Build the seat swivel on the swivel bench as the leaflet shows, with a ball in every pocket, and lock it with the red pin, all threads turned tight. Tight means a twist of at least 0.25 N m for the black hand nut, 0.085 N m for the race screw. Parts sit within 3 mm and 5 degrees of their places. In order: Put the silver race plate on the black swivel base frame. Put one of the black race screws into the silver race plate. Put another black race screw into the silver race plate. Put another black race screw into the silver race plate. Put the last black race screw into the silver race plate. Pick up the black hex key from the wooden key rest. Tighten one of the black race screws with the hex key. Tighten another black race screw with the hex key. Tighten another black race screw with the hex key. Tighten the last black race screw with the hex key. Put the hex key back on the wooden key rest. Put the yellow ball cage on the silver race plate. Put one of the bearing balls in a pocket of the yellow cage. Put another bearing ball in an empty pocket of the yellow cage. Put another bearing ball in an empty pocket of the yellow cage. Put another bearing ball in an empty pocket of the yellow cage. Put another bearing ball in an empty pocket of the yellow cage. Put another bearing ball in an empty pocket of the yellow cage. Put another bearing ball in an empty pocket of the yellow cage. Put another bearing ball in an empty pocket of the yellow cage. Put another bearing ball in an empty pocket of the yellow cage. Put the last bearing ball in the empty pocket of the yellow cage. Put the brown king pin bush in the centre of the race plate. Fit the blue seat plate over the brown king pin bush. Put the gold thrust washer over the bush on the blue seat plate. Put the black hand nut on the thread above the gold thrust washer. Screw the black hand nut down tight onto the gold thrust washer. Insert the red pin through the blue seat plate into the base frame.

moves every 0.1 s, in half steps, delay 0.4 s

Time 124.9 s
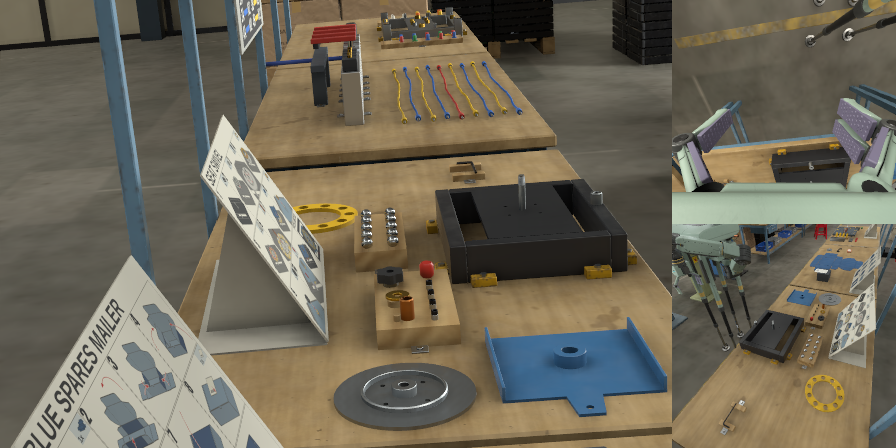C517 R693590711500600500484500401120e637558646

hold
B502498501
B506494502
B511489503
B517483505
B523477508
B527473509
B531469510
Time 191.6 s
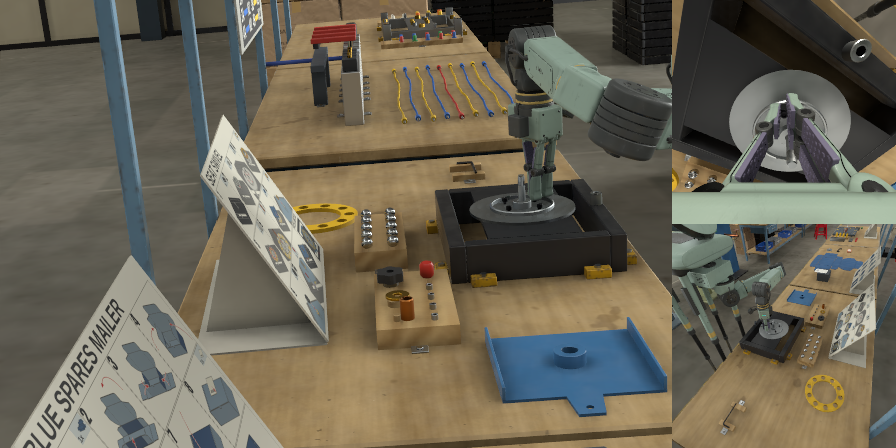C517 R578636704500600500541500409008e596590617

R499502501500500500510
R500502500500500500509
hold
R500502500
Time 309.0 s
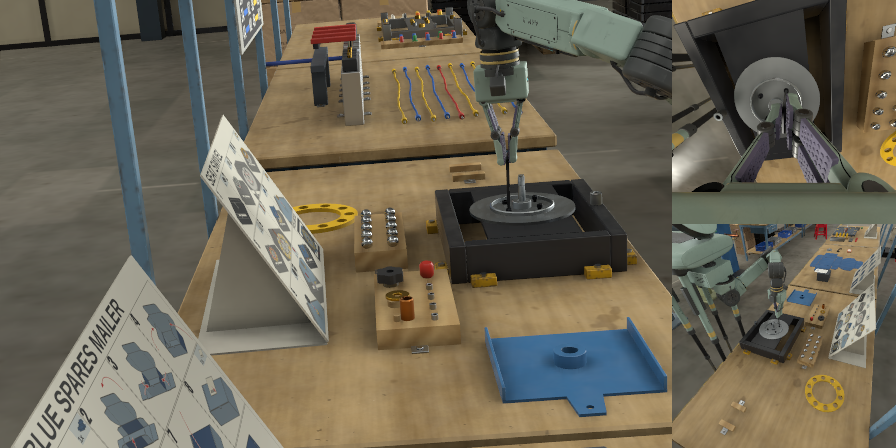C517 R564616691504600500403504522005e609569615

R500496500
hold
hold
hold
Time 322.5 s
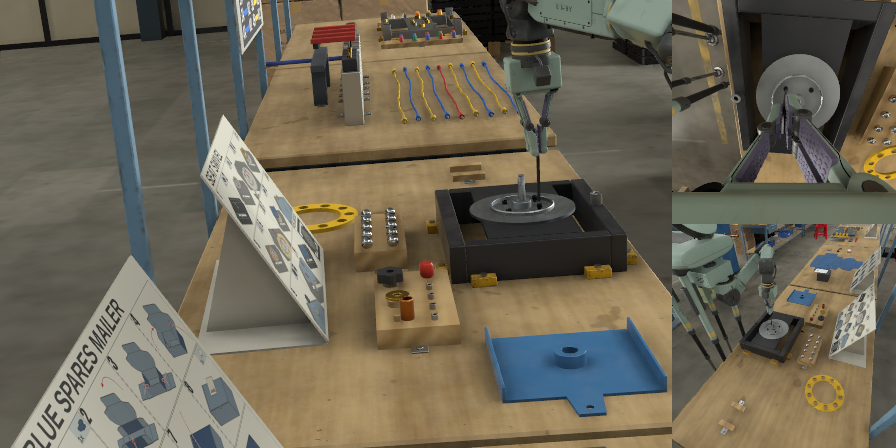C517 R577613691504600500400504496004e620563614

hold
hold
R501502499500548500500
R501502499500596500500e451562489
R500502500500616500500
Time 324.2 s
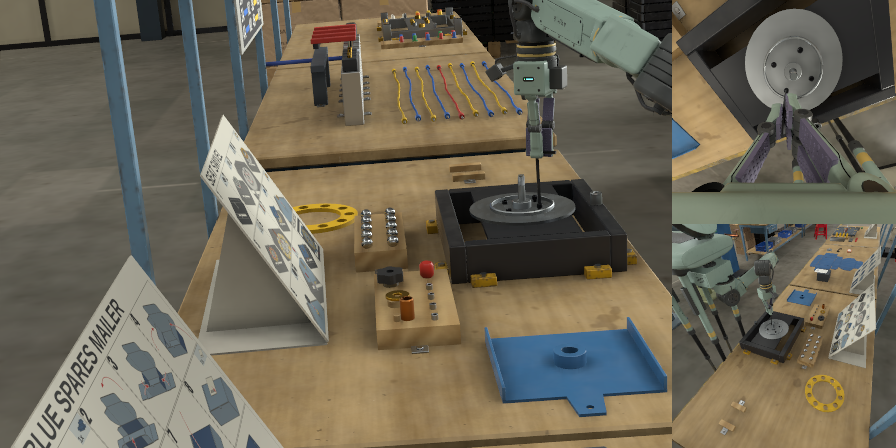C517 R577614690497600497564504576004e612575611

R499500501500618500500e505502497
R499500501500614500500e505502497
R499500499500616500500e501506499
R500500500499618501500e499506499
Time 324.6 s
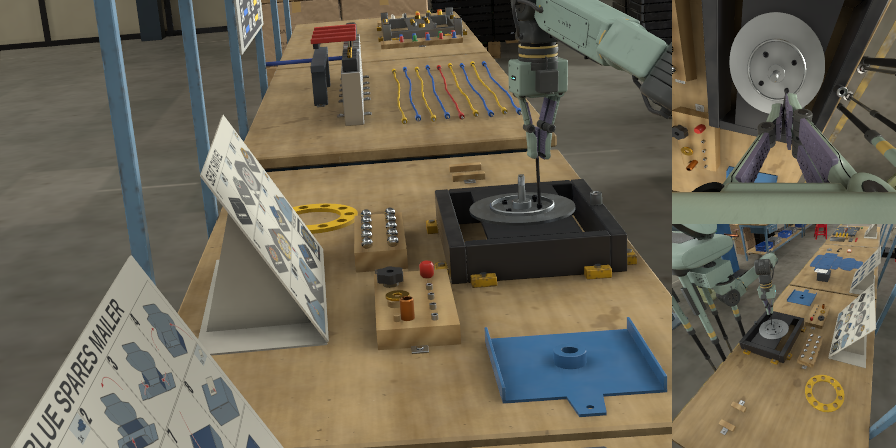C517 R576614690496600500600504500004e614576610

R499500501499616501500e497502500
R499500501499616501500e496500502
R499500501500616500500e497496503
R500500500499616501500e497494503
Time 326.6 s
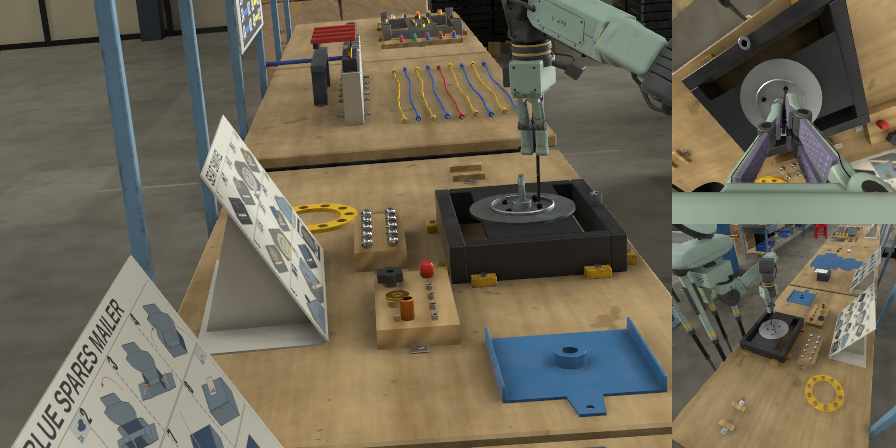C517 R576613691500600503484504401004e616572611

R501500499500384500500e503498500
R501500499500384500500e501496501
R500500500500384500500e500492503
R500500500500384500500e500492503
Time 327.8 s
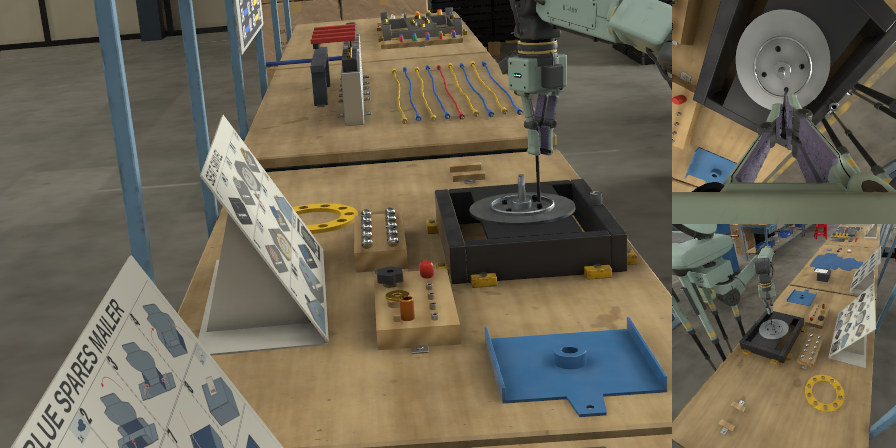C517 R577613690497600497571504570004e619566612

R501498501500384500500e497498503
R500500503500384500500e497498503
R499500501500382500500e499500501
R499500501500384500500e499504499
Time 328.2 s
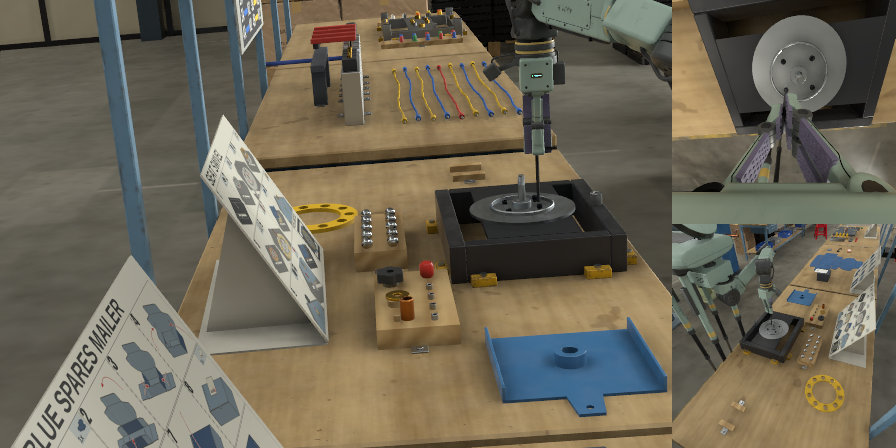C517 R577613690500600496492504600004e618565613

R499500501500390500500e504500498
R500500500500430500500
R500502500
R500504500
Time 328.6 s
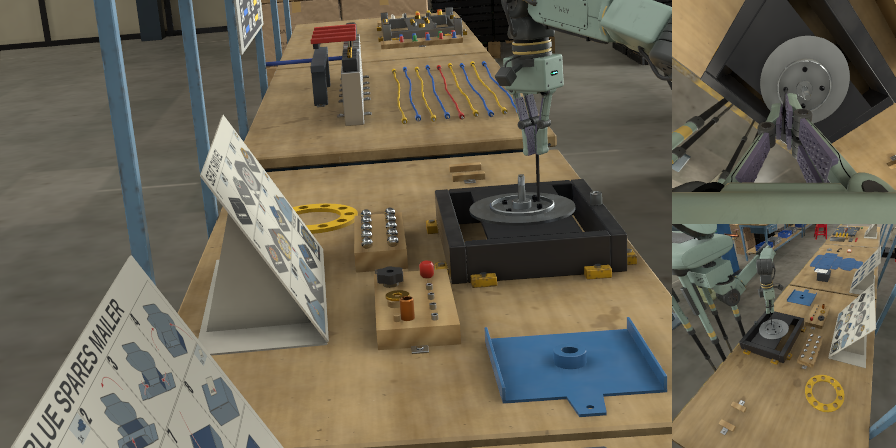C517 R577613691503600498418504558004e617565613

R500504500500500500500
hold
R500500500
hold
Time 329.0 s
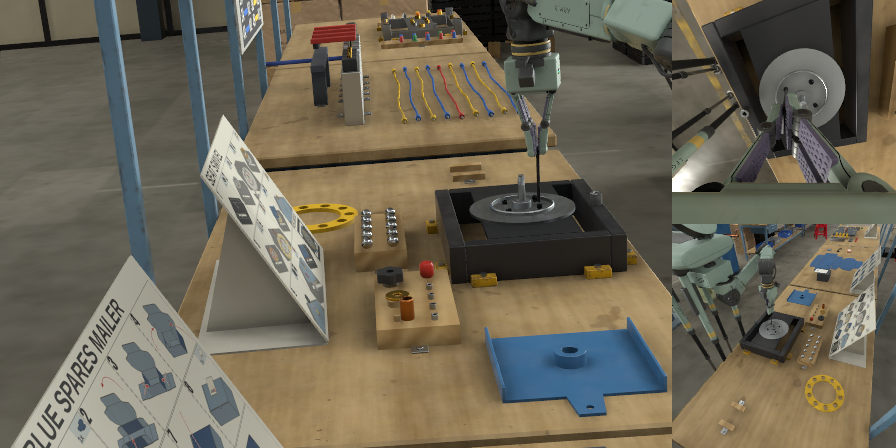C517 R577613691503600499405504530004e619564614

hold
R500502500
R500506500
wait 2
R500502500500550500500e471536493
R501502499500598500500
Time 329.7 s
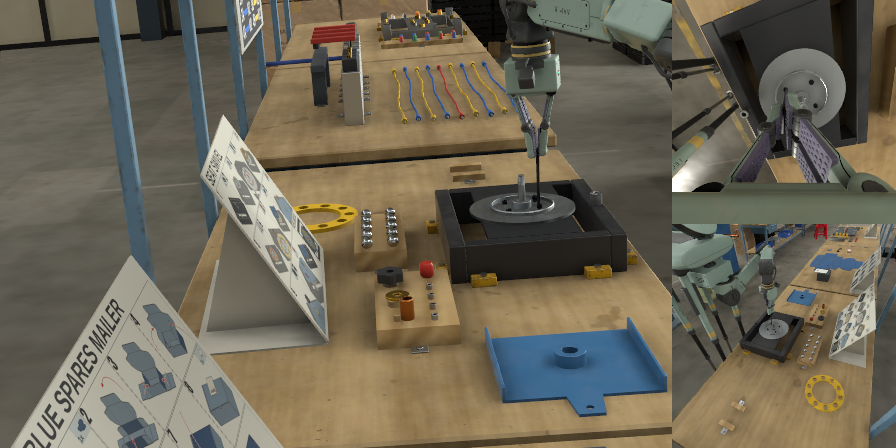C517 R577614691503600499405504530004e619564613

R500502497500614500500e457558494
R500502500500616500500e479526500
R500502500499620501500e494506500
R499502499500616500500e504498498
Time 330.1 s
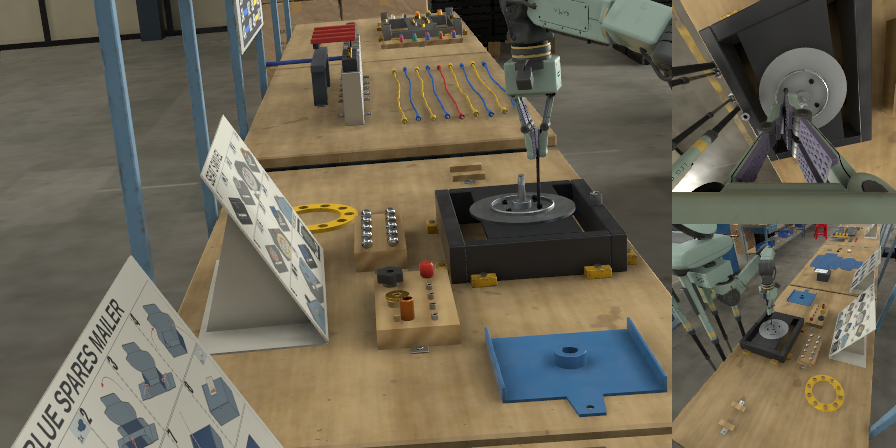C517 R577614691503600498416503553004e613571612

R500500497500618500500e508498497
R500500497500610500500e512496495
R499500499500584500500e507502495
R500500500500556500500
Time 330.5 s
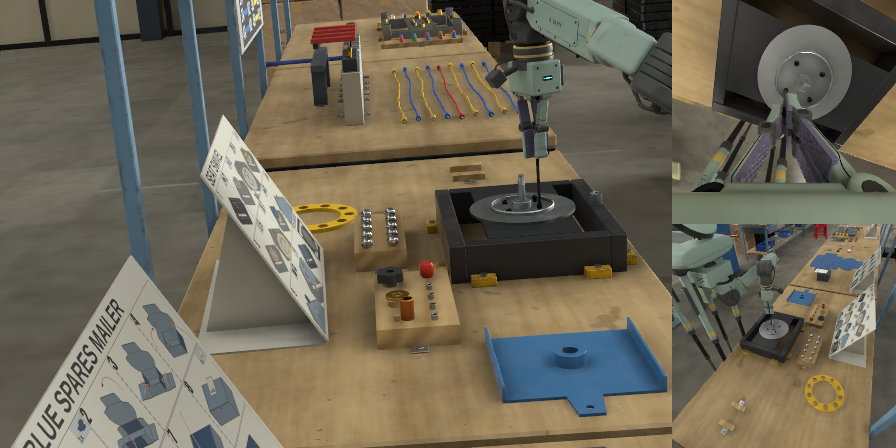C517 R577614691501600496488504599004e611574612

R500500500500540500500e494512497
R500500500500540500500e507496498
R500500500500540500500e507496498
R500500500500544500500e500506497
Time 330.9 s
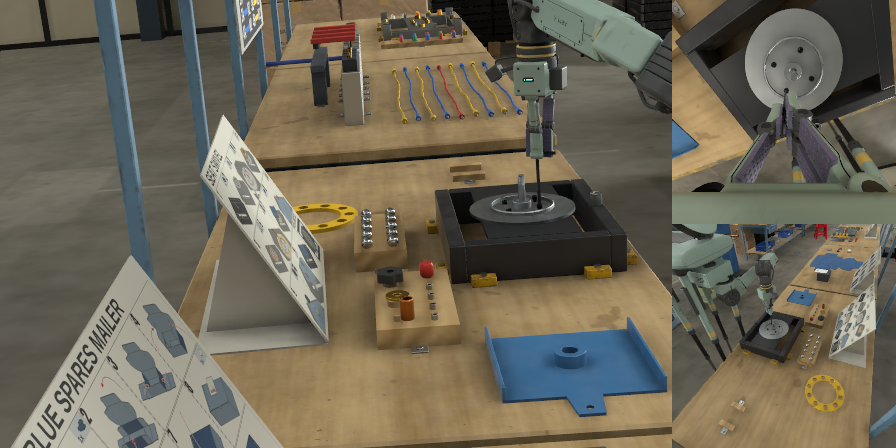C517 R577614690498600497555504583004e612575611

R499500499500572500500e501508496
R499500499500600500500e507504495
R497500500500614500500e510502495
R497500500500618500500e503508497
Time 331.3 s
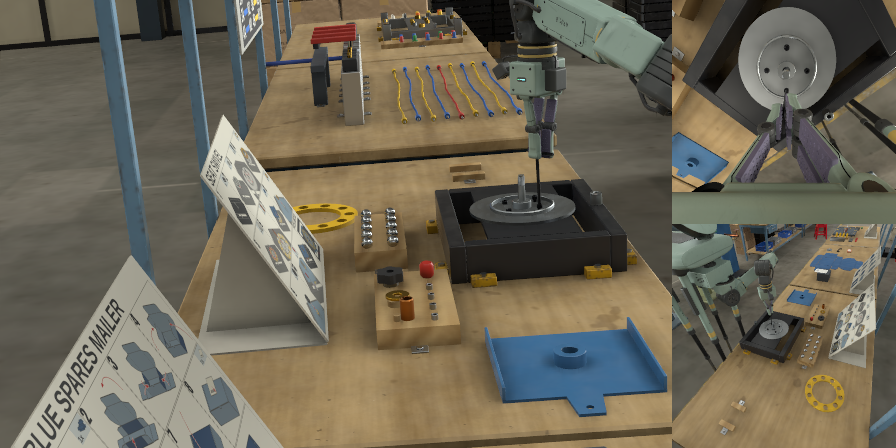C517 R577614690497600497578504563004e612576611

R499500501500618500500e500510497
R499500501499618501500e500506497
R499500501499618501500e499504499
R499500501500618500500e500500500
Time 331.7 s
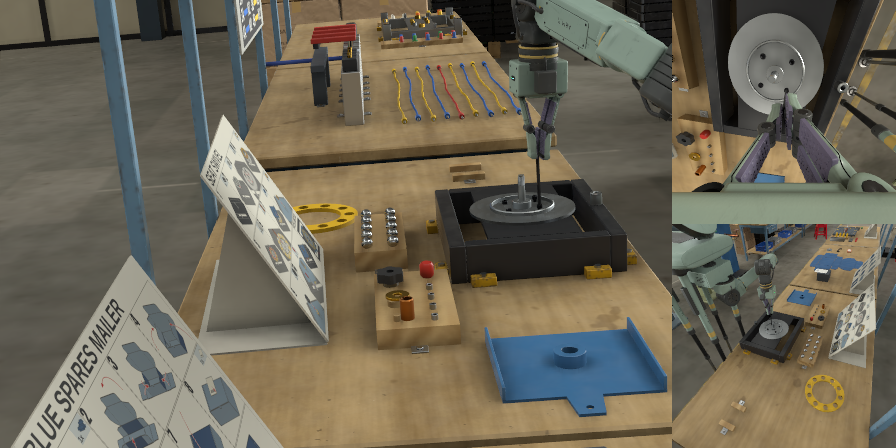C517 R576614690496600501600504493004e614577610

R500500500500618500500e501496501
R500500500499618501500e500494503
R500500500499618501500e497494503
R499500501499618501500e496492504
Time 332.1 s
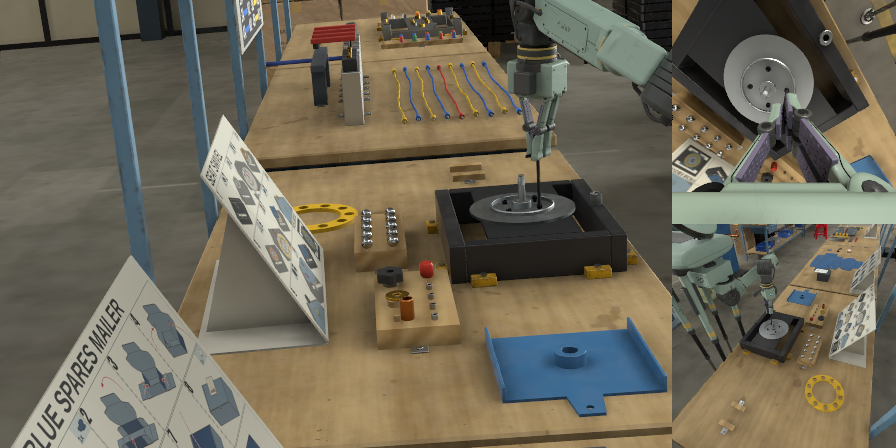C517 R576614691498600504549504413004e613579609

R499500501499620501500e483508504
R501500501500610500500e469530505
R500500500500560500500
R500500500500512500500
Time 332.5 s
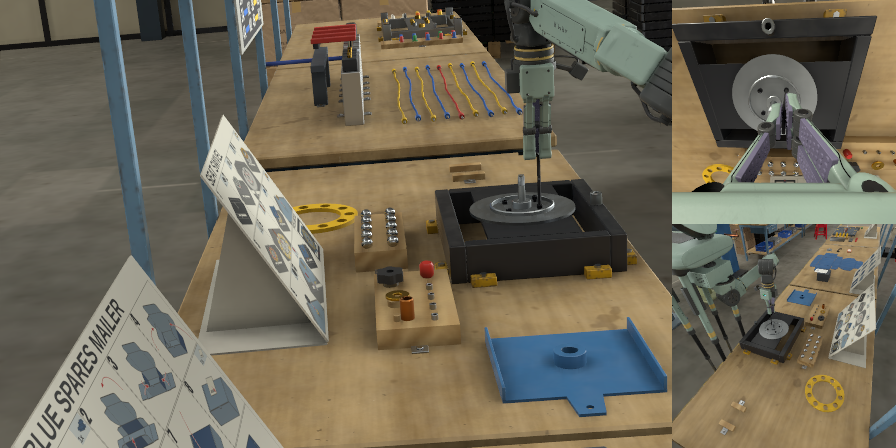C517 R576614691502600504464504407004e613578610

R500498500
R500496500
R500492500
R500490500501492501500
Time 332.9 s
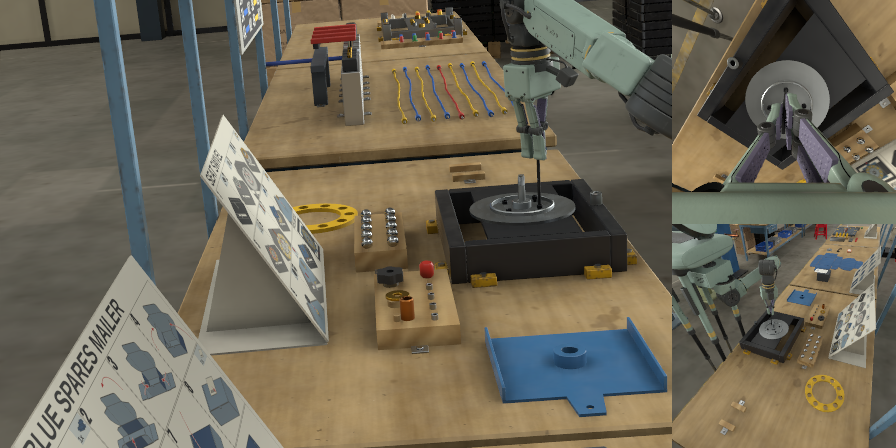C517 R576614691503600502423504436004e609582611

R500494500500452500500
R499498499500408500500e548444497
R499500499500388500500e552442498
R501500499501382501500
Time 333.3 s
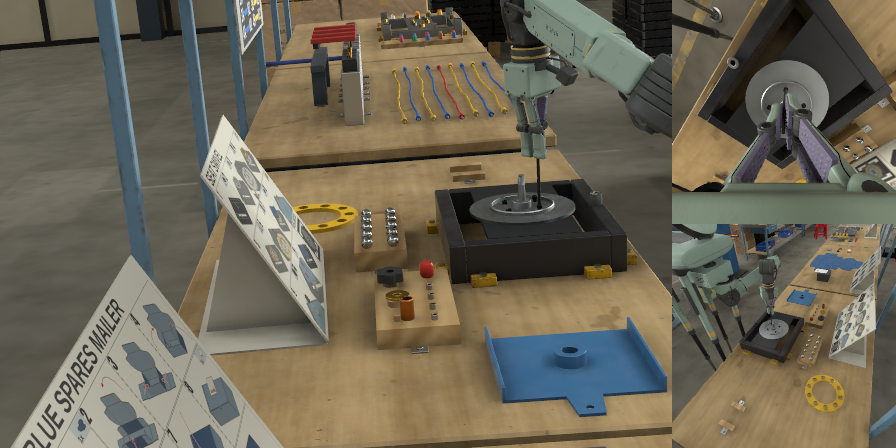C517 R576613691503600502425504434004e609581611

R501500499500382500500e534468501
R501498499500386500500e511492499
R499500499500386500500e501502499
R499500499500384500500e501500499
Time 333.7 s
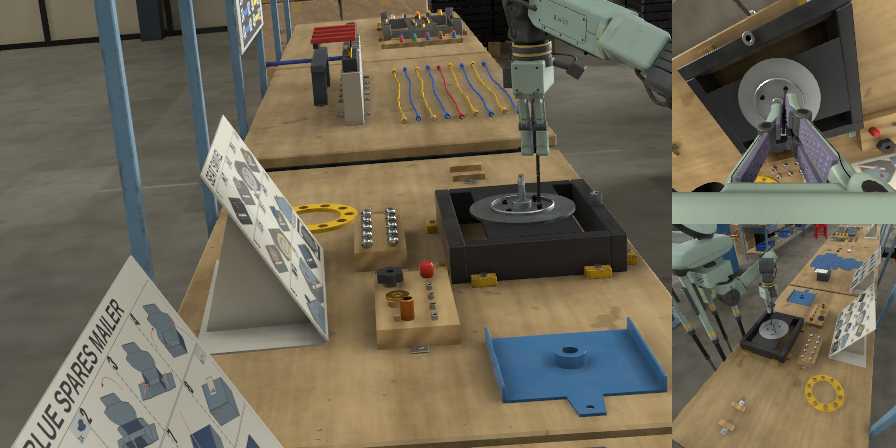C517 R576613691500600504495504400004e619569611

R501500499500384500500e501496501
R501500499500382500500e501492501
R501500499500382500500e500492503
R501500501500382500500e499492504
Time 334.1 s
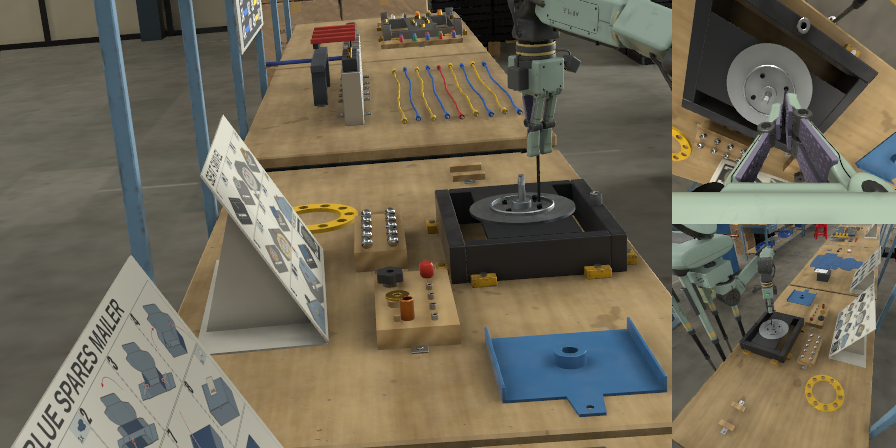C517 R576613690498600503564504424004e621567611

R501500501500384500500e496494504
R501500501500384500500e492498503
R501500499500382500500e487502502
R501500499500382500500e487504502
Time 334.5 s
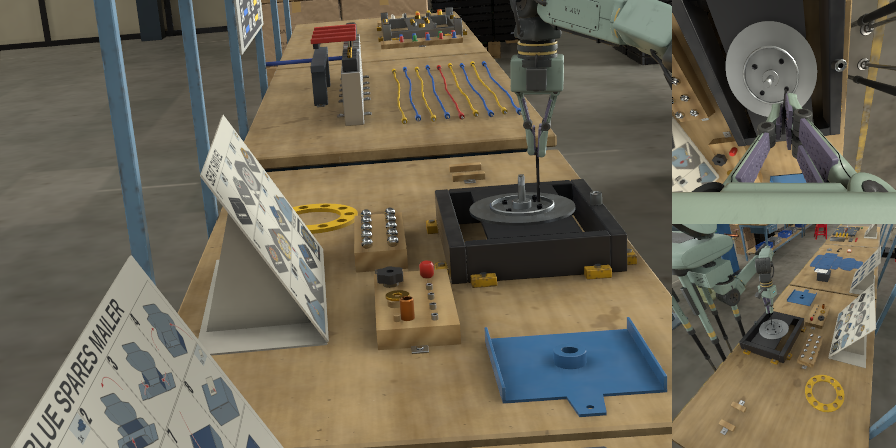C517 R576613690496600500600504502004e621566612

R501500501500384500500e489502503
R500500503500384500500e490500505
R500498503500384500500e493496505
R501500501500384500500e496496504
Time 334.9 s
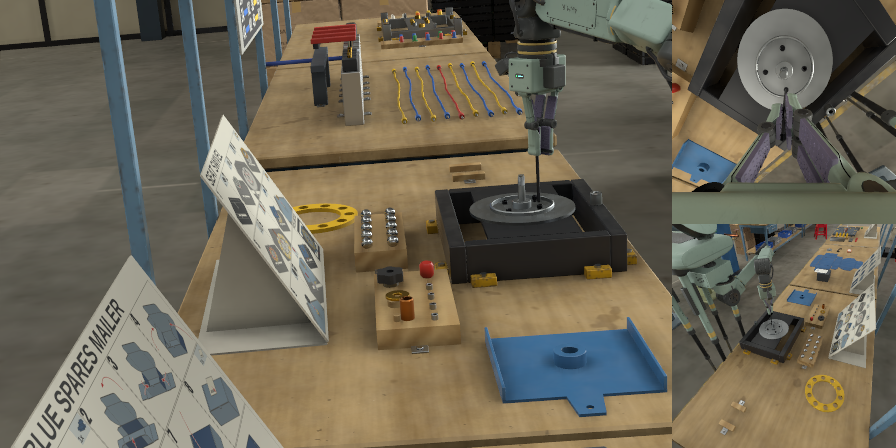C517 R577613690498600497563504578004e619566612

R500500500500384500500e497500503
R499500501500384500500e499500501
R499500501500384500500e497504500
R499500501500392500500e503500500
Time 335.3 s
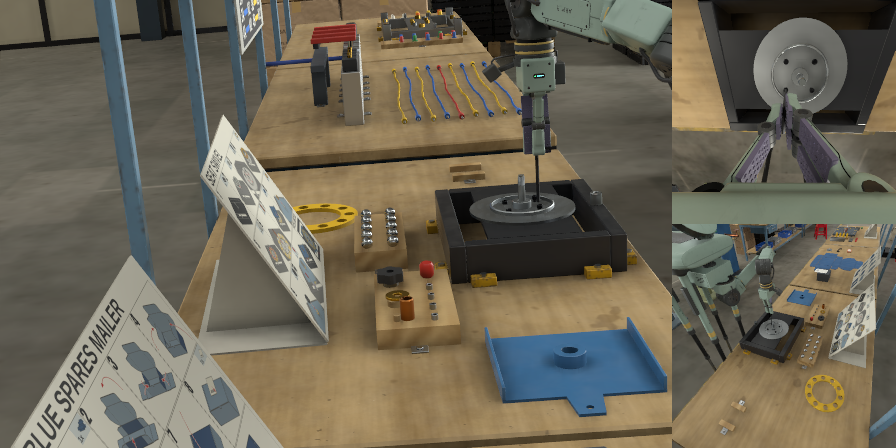C517 R577613691501600497480504598004e617565613

R500500500500434500500
R500502500500478500500
R500504500
R500504500
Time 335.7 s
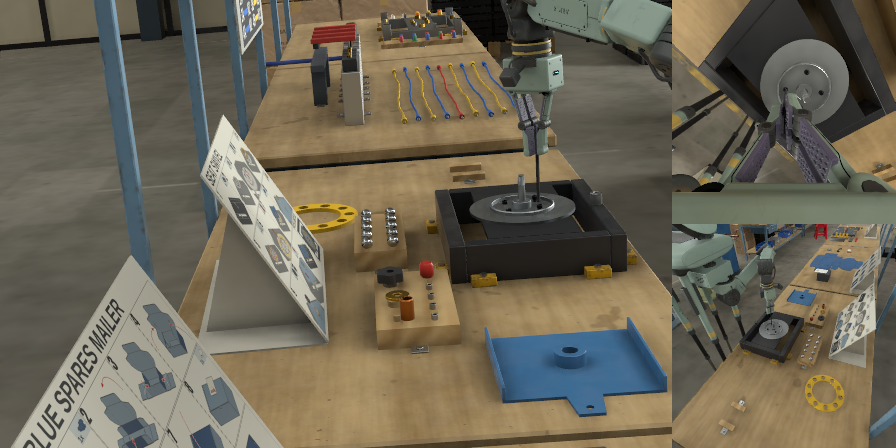C517 R577613691503600499408504539004e618565613

R500506500
R500506500
R500504500
hold
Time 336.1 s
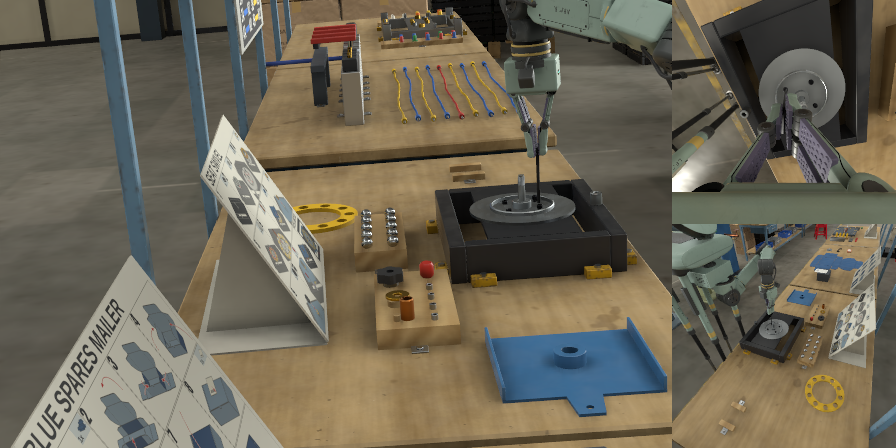C517 R577613691503600499405504530004e618565613

hold
R500502500500548500500e473532494
R500502500500598500500
R500502500500616500500e459554495
R501502499500616500500e480528498
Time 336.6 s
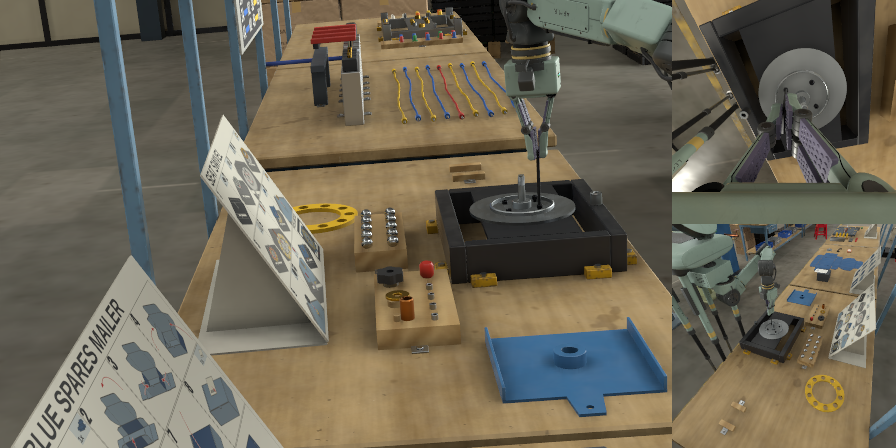C517 R577614691504600499405504530004e618565613

R500502497500618500500e496508499
R500502497500618500500e504500498
R500502497500620500500e508500497
R499502499500618500500e510498495
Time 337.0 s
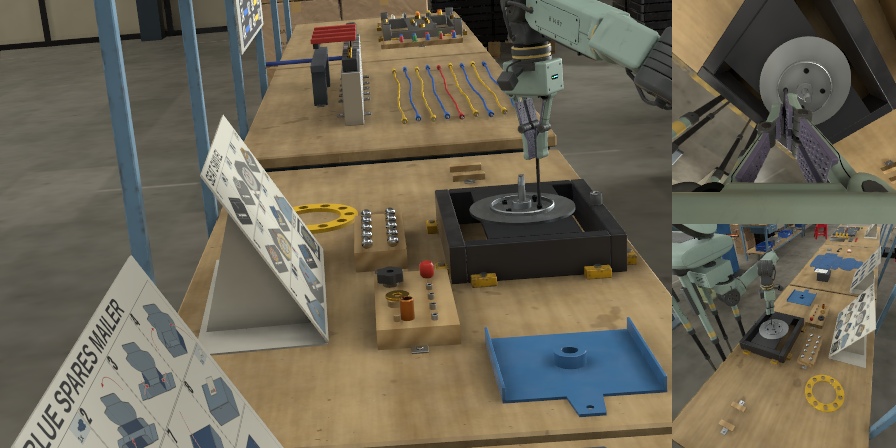C517 R577614691502600497455504589004e611575612

R499502499500620500500e505506494
R499502499500618500500e504508496
R499502499500616500500e505510494
R499502499500616500500e508506494
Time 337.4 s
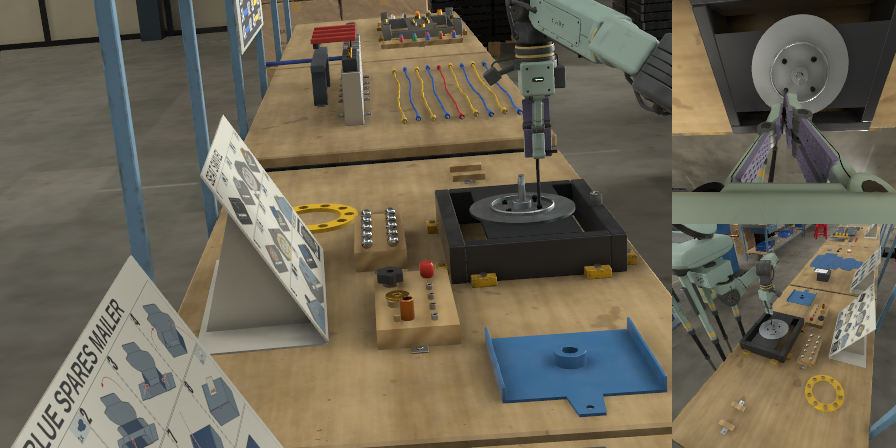C517 R577614690499600497531504595004e612575612

R497502500500616500500e508504494
R497502500500620500500e504508496
R499500501500618500500e501508496
R499500501499616501500e501506496
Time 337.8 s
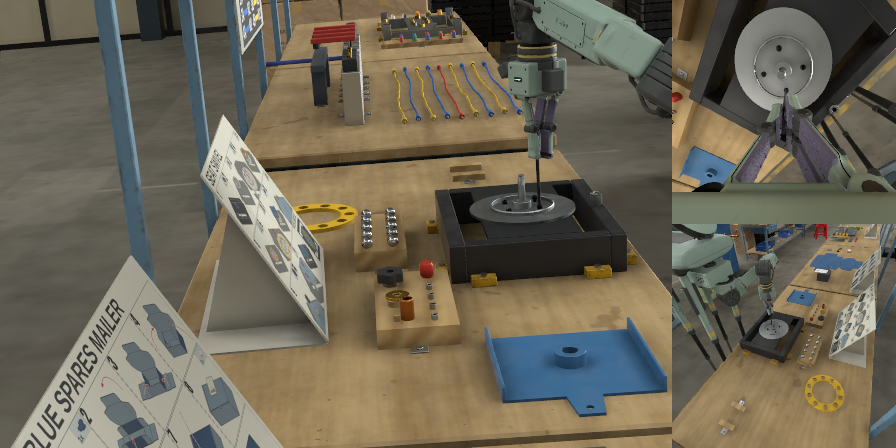C517 R577614690497600499593503537004e613577610

R499500501499616501500e500504497
R500500500500616500500e501502499
R500500500500618500500e500500500
R499500501500618500500e500492503
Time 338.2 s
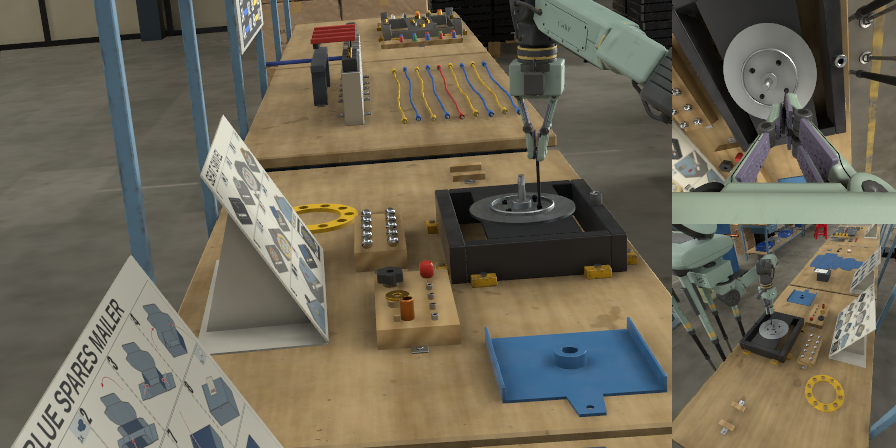C517 R576615690497600502587504450004e613578610

R499500501499620501500e499490504
R500500500499618501500e497492503
R500500500499616501500e485510502
R501500501500610500500e468534503
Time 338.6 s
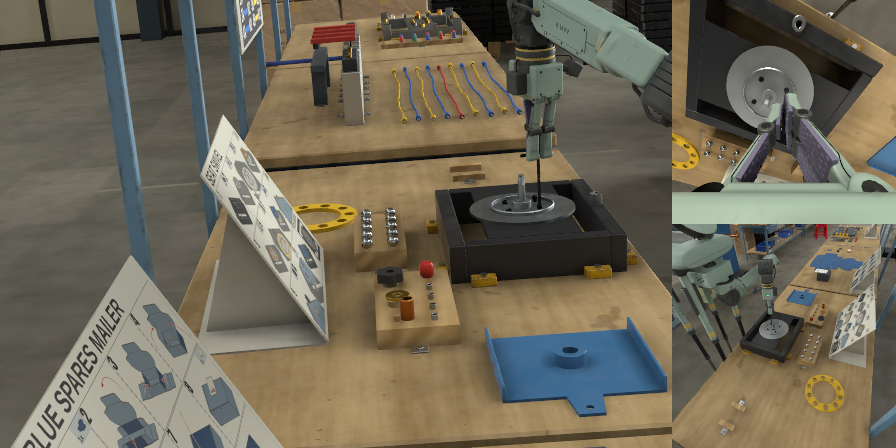C517 R576615691500600504518504402004e613578610

R500500503500564500500
R500500500500514500500
R500498500
R500496500
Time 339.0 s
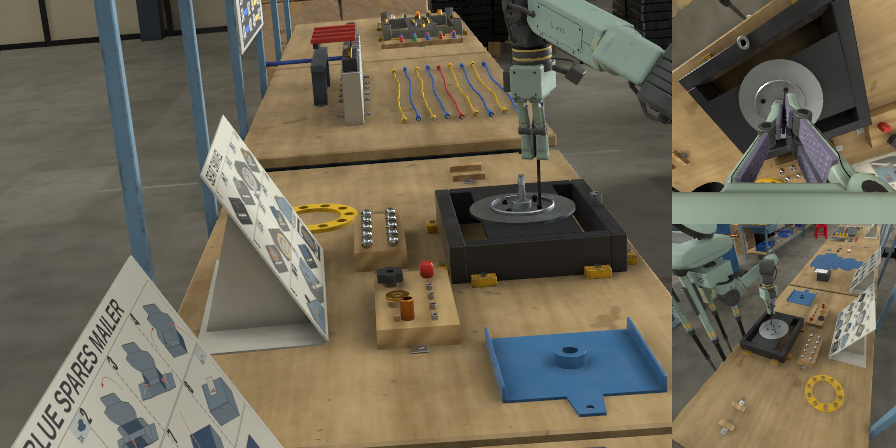C517 R576615691503600503436504423004e610581611

R500492500
R500490500500490500500
R500494500500450500500
R499498499500408500500e549444496
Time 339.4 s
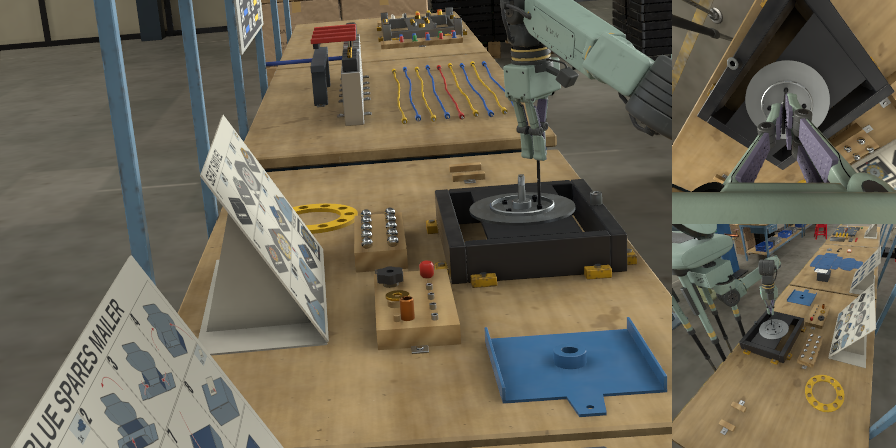C517 R576615691503600502424504435004e609582611

R499500499501388501500e552444498
R499500499501384501500
R500500497500386500500e533468502
R501500499500384500500e514490499
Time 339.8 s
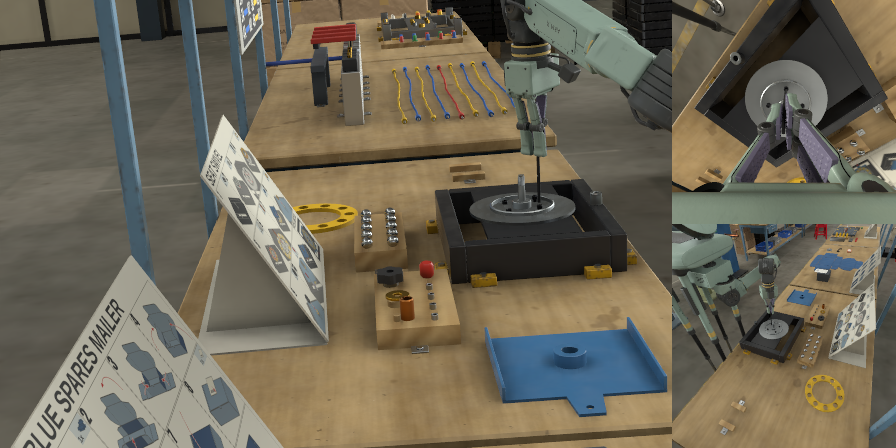C517 R576613691502600503452504412004e614575611

R501500499500382500500e504500498
R501500499500384500500e501500499
R501500499500382500500e501496501
R500500500500382500500e500494503
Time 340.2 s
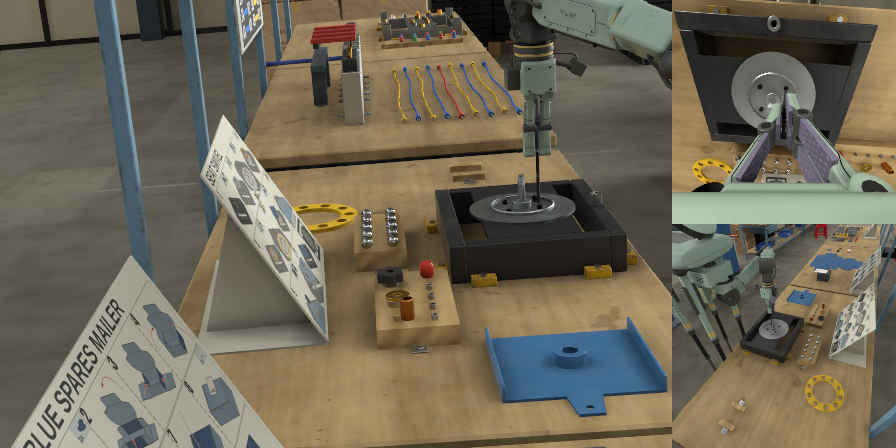C517 R576613690499600503527503404004e621568611

R500500500500384500500e499492504
R501500499500384500500e499492504
R501498499500382500500e492498503
R501500501500382500500e489500503
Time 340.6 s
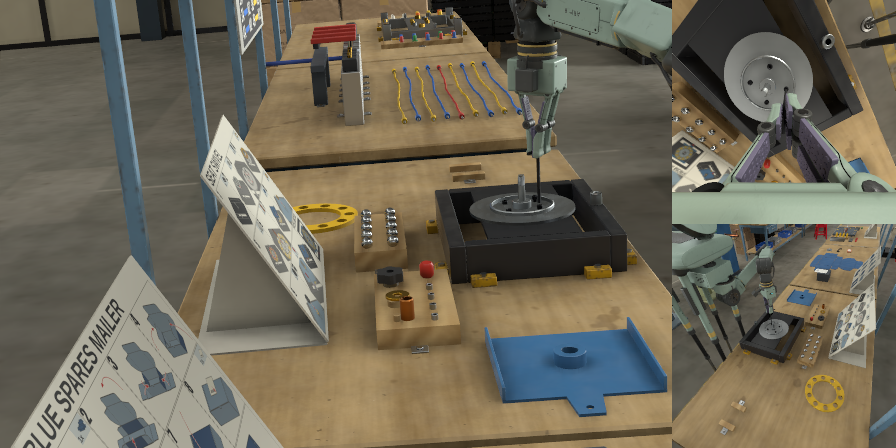C517 R576613690497600501591504458004e621567611

R501500501500382500500e488500505
R501500501500384500500e490500505
R501500501500382500500e490500505
R500500500500384500500e490500505
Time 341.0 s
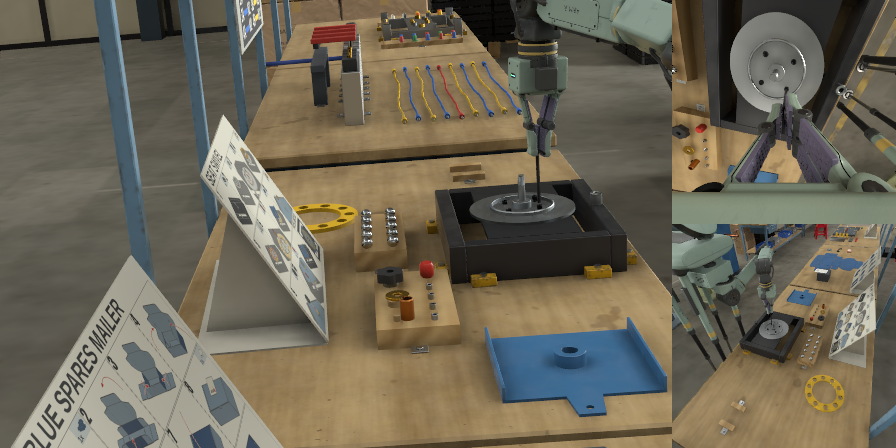C517 R577613690497600498585504553004e620566612

R500500500500382500500e493498505
R501500501500382500500e496496504
R500500503500384500500e497496503
R500500503500384500500e497502500
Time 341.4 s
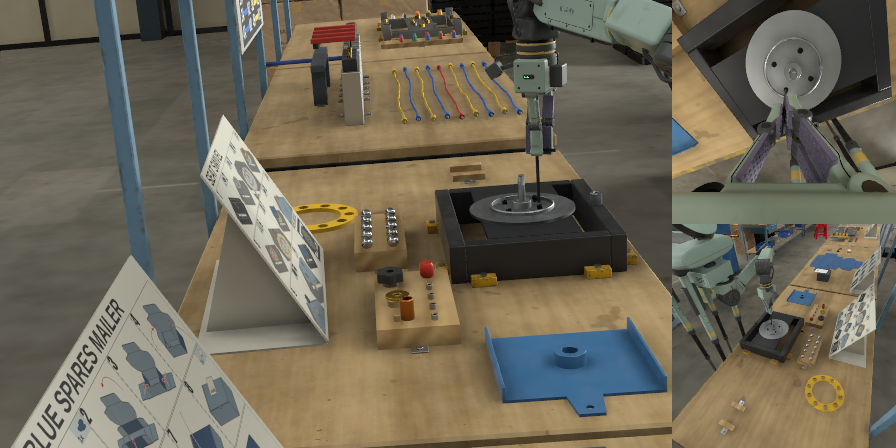C517 R577613690499600496524504597004e618566613

R499500501500386500500e496506499
R499500501500394500500e503500500
R500500500500432500500
R500502500500474500500
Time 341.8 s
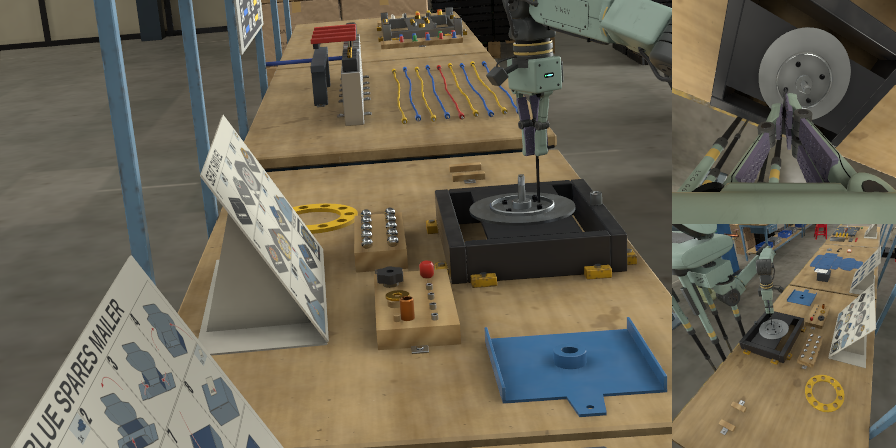C517 R577613691502600497440504580004e617565613

R500502500
R500504500
R500506500
R500506500
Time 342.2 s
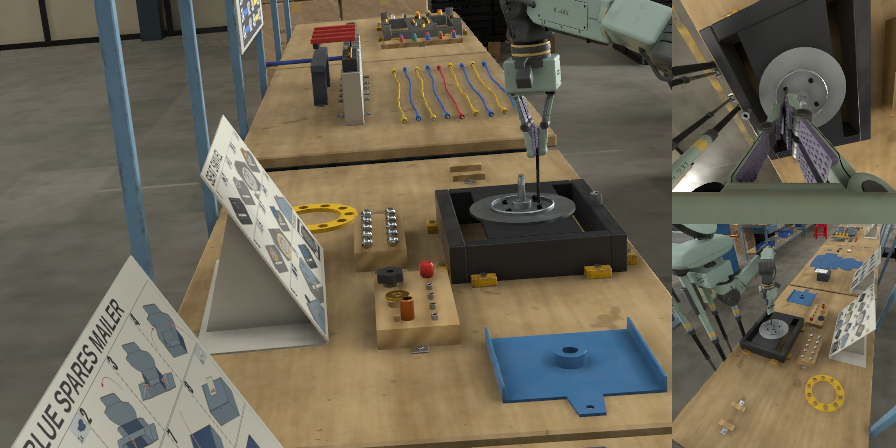C517 R577613691503600499405504530004e618564613

R500504500
hold
hold
R500502500500548500500e473534494
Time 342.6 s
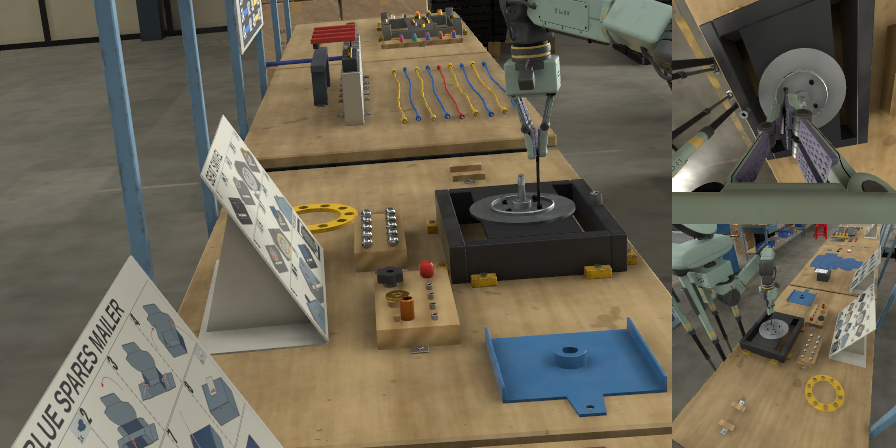C517 R577614691504600499405504530004e618565613

R500502500500598500500
R499502499500616500500e459554495
R500502497500616500500e480528498
R501502499500616500500e497508497
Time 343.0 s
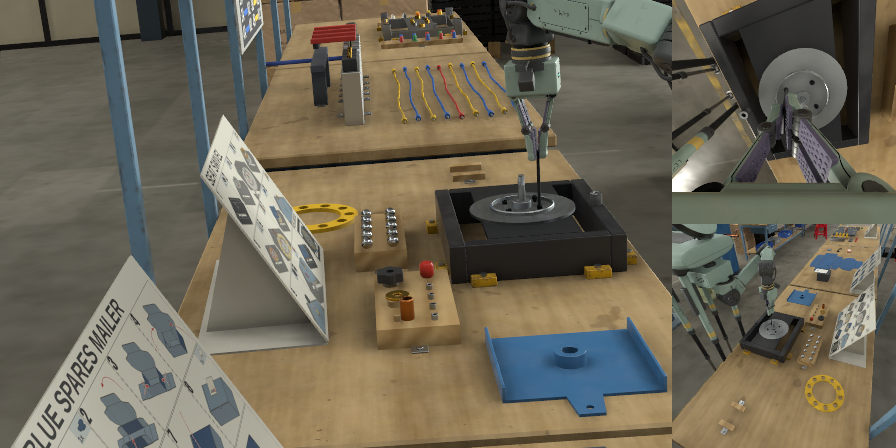C517 R577615691503600498415504553004e616568613

R501502499500616500500e504500498
R500502497500620500500e508498497
R499502499500618500500e510498495
R499502499500620500500e505506494
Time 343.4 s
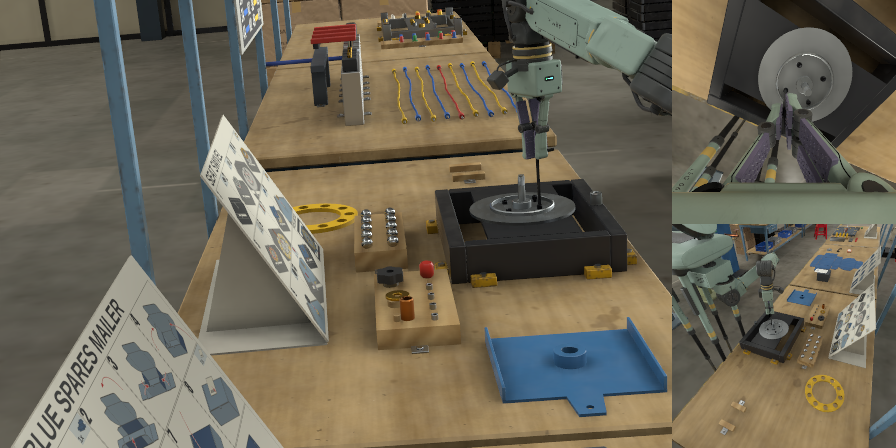C517 R577615691501600496486504599004e611575612

R499502499500618500500e503512494
R499502499500616500500e505510494
R499502499500618500500e508506494
R497502500500620500500e510502495
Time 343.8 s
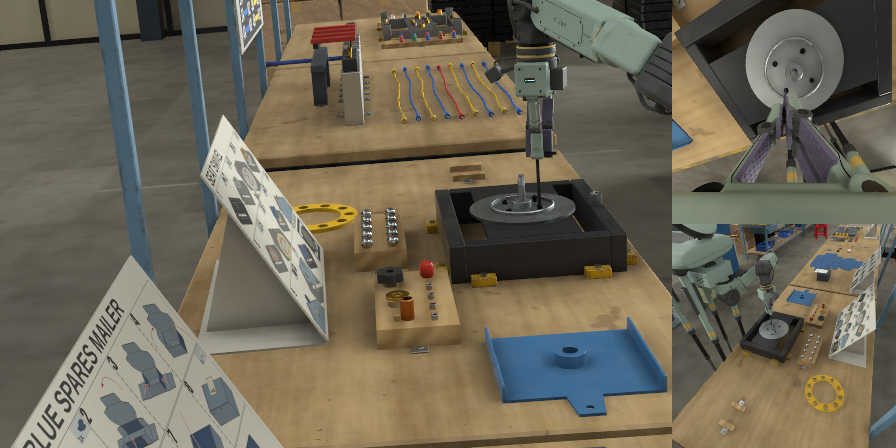C517 R577615690498600497560504580004e612575611

R497502500500620500500e504508496
R497502500500616500500e501510496
R499502501499618501500e500508497
R499502501499620501500e501502499
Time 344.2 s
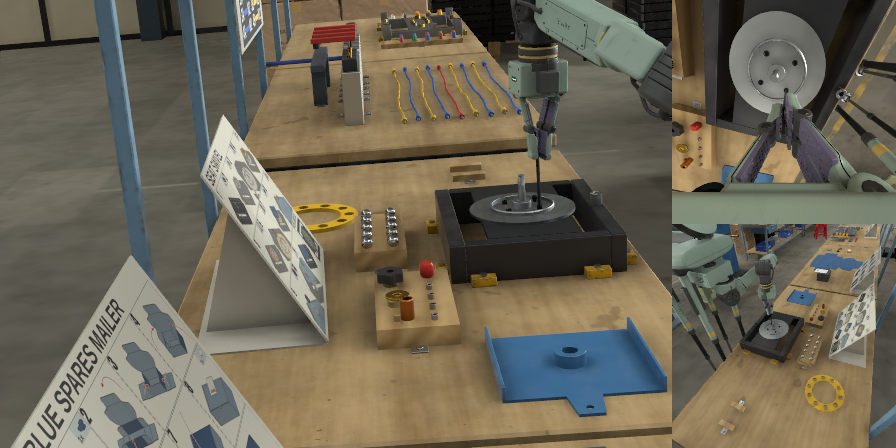C517 R577615690496600500600504493004e613577610

R499500501500618500500e500500500
R500500500500618500500e500498500
R500500500499616501500e501492501
R500500500499620501500e500492503
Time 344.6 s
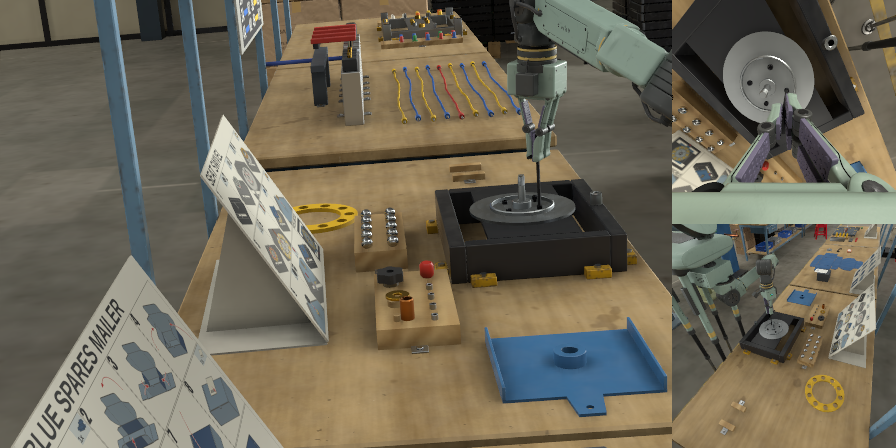C517 R576615691498600503557504418004e613579609

R499500501499620501500e496492504
R499500501500618500500e483508504
R501500501500608500500
R501500501500562503500
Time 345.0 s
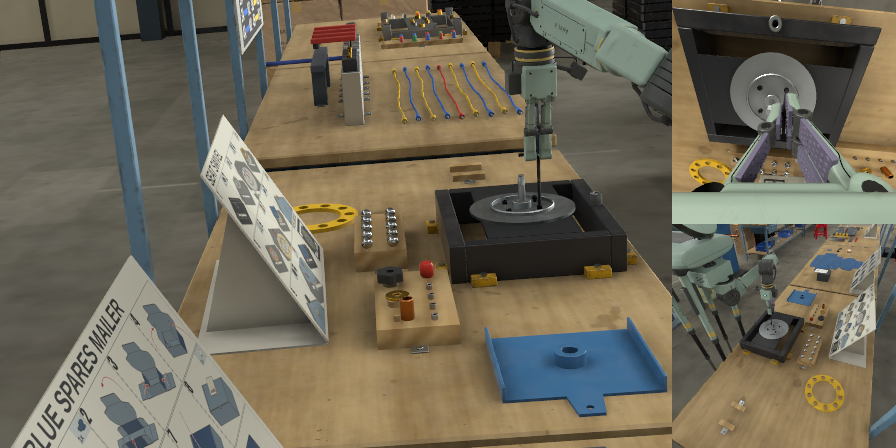C517 R576615691501600504473504404004e613578610

R500500500501512501500
R500498500500494500500e507492498
R500496500500496500500e506492500
R500492500e501494501
